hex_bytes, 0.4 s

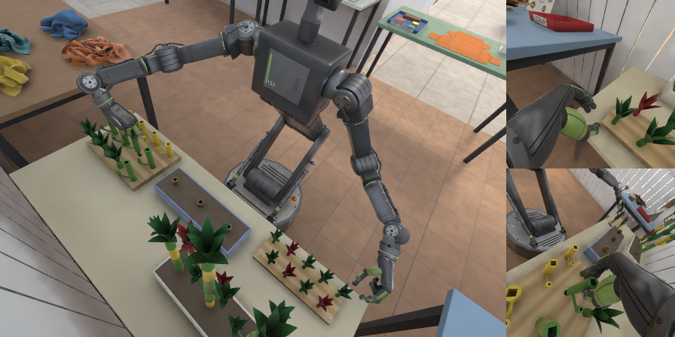R -383 742 696, 0 100 -1, 91 0 -42, 17, tips 15 31 124, 24 63 125, 6 63 125, -10 42 56, -22 41 51. L 463 835 175, -68 69 -25, -33 1 94, 27, tips 15 -25 124, 24 -68 125, 7 -68 125, -10 -40 66, -22 -39 60. Base. Camera 872, 10 79 61, 99 -13 0

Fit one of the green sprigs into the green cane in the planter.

88C82645D7E77F98C7F9580080E7FF8007F47FE8008008008058187F7800800800800800800800800800B71800800800800800800800800800800800800800800800800800800
